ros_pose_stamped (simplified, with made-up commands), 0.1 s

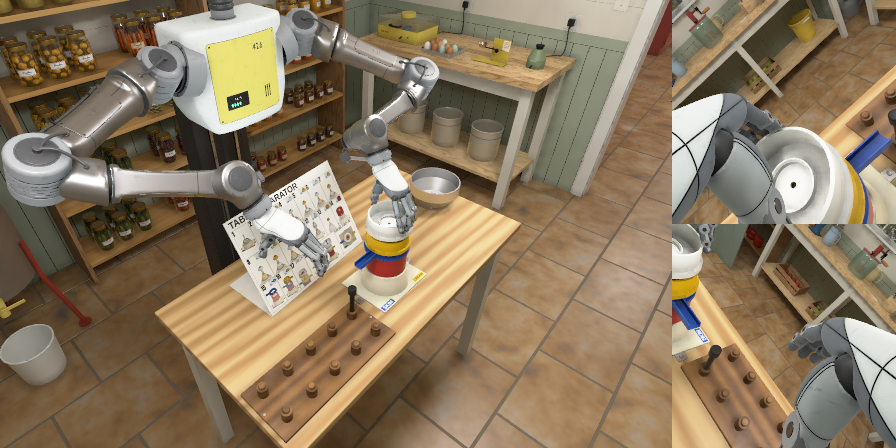R 547 -233 282, 0 0 -100, 91 42 0, 104, tips 8 -21 127, 25 124 128, 7 125 128, -11 126 124. L 575 82 242, 0 0 -100, -99 17 0, 104, tips 8 16 130, 25 -115 134, 6 -114 135, -11 -111 131. Base. Camera 1123 -687 971, -54 56 -63, 72 69 -1
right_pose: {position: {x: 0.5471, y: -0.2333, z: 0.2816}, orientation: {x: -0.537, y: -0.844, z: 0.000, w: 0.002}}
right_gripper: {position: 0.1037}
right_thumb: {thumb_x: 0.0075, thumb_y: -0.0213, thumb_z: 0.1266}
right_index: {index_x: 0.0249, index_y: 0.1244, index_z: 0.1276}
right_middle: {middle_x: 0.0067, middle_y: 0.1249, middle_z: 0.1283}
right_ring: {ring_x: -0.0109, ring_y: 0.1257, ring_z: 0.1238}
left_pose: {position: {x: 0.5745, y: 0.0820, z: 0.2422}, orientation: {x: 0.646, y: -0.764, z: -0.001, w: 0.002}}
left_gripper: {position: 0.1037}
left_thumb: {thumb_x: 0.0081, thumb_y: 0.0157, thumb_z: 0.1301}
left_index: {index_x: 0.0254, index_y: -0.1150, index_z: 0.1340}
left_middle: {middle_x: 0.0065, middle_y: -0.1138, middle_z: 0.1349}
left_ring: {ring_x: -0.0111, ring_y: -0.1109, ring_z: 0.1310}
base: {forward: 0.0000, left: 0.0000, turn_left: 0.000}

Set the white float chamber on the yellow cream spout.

right_pose: {position: {x: 0.5470, y: -0.2332, z: 0.2817}, orientation: {x: -0.537, y: -0.844, z: 0.000, w: 0.002}}
right_thumb: {thumb_x: 0.0073, thumb_y: -0.0217, thumb_z: 0.1264}
right_index: {index_x: 0.0250, index_y: 0.1251, index_z: 0.1274}
right_middle: {middle_x: 0.0066, middle_y: 0.1245, middle_z: 0.1284}
right_ring: {ring_x: -0.0109, ring_y: 0.1258, ring_z: 0.1237}
left_pose: {position: {x: 0.5747, y: 0.0809, z: 0.2413}, orientation: {x: 0.646, y: -0.764, z: 0.002, w: 0.004}}
left_gripper: {position: 0.0988}
left_thumb: {thumb_x: 0.0051, thumb_y: 0.0037, thumb_z: 0.1321}
left_index: {index_x: 0.0233, index_y: -0.1019, index_z: 0.1378}
left_middle: {middle_x: 0.0062, middle_y: -0.1072, middle_z: 0.1355}
left_ring: {ring_x: -0.0095, ring_y: -0.1050, ring_z: 0.1320}
